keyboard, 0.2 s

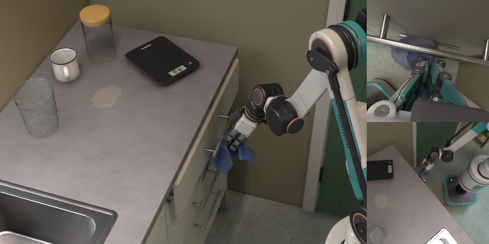R 80 1415 1369, -40 90 16, 36 0 93, 5. Camera 2198, -4 69 72, 100 5 0

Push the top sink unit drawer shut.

> a16 w6 x5
